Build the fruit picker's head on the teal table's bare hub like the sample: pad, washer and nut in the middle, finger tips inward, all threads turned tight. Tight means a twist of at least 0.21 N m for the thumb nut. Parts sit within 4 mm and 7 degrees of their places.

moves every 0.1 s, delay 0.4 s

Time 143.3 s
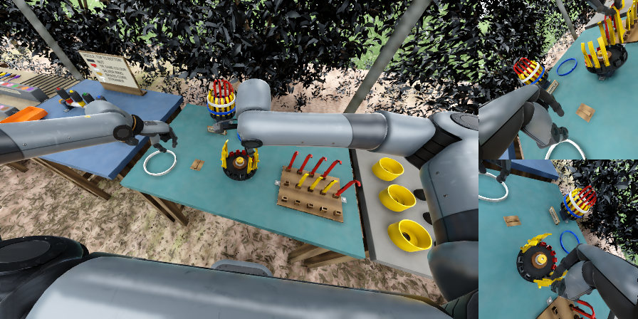C552 R511603339519594473488530595000t516539623i524553625m506545564r487542557e592551299 L431615357500600500437500423010t517473624i525435625m506456575r487460566e378535264

R500501500501502499500
R499501500502503499500
R499501500502503499500
R499502500501503499500
R500503501
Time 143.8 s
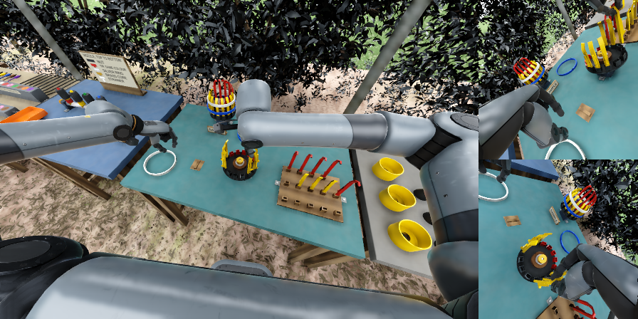C552 R511603338519594472489530595000t516539623i524553625m506545564r487542557e592552299 L431615357500600500437500423010t517473624i525435625m506456575r487460566e378535264

R501503501
R501503500
R501503500t504509497r500501500
R501503500e500498500
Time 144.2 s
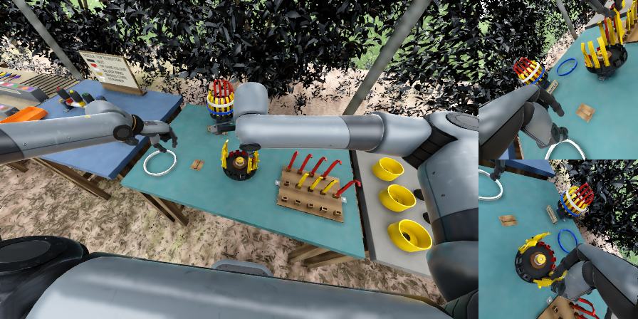C552 R511603339519595474493528596000t516539623i524553625m506545564r487542557e591552300 L431615357500600500437500423010t517473624i525435625m506456575r487460566e378535265

R501504501
R501505500
R500500499 L500500500
R500499499
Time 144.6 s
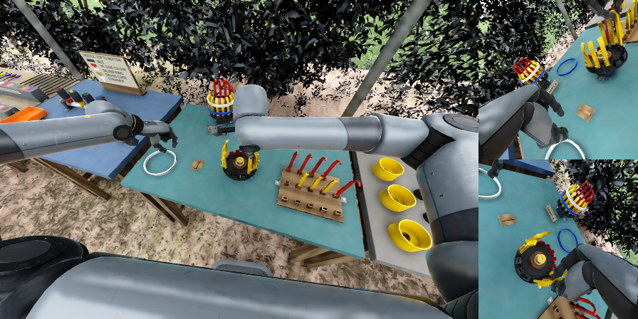C552 R511605339519595474494528596000t516538623i524553625m506545564r487542557e591552300 L431615357500600500437500423010t517473624i525435625m506456575r487460566e378535264

hold
hold
hold
hold
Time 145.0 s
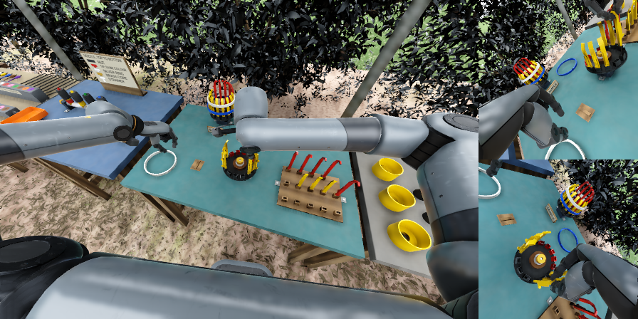C552 R511606339519595474494528596000t517538623i524553625m506545564r486543557e591552300 L431615357500600500437500423010t517473624i525435625m506456575r487460566e378535265

R500498500
R500496500
R500496500
R499497500
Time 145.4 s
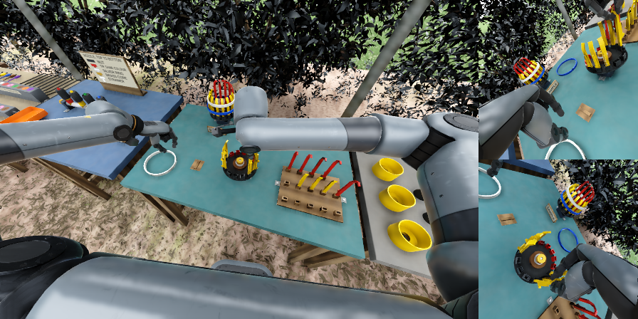C552 R511606339519594474494528596000t517538623i524553625m506545564r486543557e591552300 L431615357500600500437500423010t517473624i525435625m506456575r487460566e378535265

R499498500
hold
hold
hold
